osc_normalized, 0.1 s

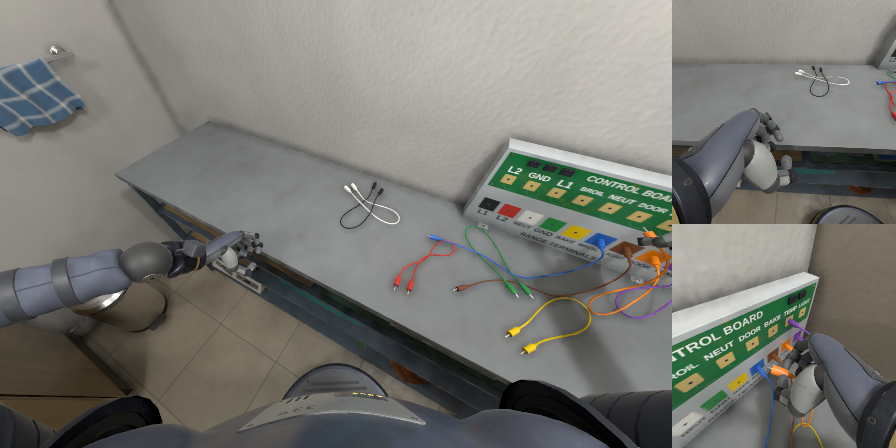R 371 -681 190, 52 -4 -85, -7 -100 1, 2, tips 18 35 106, 18 57 108, 7 46 62, -10 43 56, -22 42 51. L 411 182 90, -10 -56 -82, -98 18 0, 13, tips 17 -27 107, 17 -67 107, 7 -44 74, -10 -40 66, -22 -39 60. Base. Head -2 52. Camera 125 -3 595, 62 -2 -79, -3 -100 0

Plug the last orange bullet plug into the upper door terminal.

[0.014, -0.016, -0.015, 0.013, -0.002, -0.112, 1.00, 0.000, 0.000, 0.000, 0.000, 0.000, 0.000, 0.000, 0.000, 0.000, 0.000, 0.000, 0.000, 0.000, 0.000, 0.000, 0.000, 0.000, 0.000, 0.000, 0.000, 0.000, 0.72, 0.000, 0.000, 0.000, 0.000, 0.000, 0.000, 0.000, 0.000, 0.000, 0.000, 0.000, 0.000, 0.000, 0.000, 0.000, 0.000, 0.000, 0.000, 0.000, 0.000]
